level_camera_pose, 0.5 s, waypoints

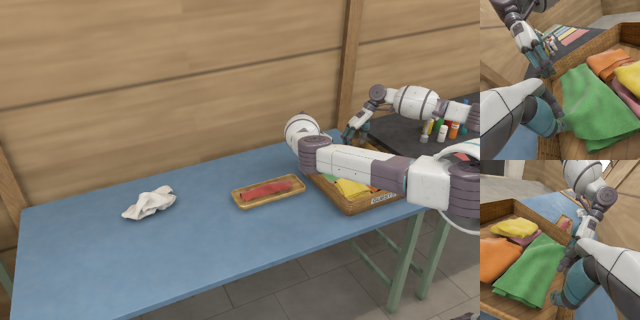R 526 976 1621, 0 100 -1, -93 0 -36, 45, tips 22 25 153, 30 90 155, 6 91 154. L 355 1027 1572, 2 100 1, -88 2 -48, 0, tips 20 -48 153, 28 -69 154, 6 -63 154. Base. Camera 1898, -2 55 84, 100 4 0
R631744655500600499407500464045t500500500i500500500m500500500 L589757643502600501412502452000t500500500i500500500m500500500 B500500500

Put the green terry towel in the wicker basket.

R630752656500600500403500474045 L589760643502600501412502452000t505467485i501520491m500510495
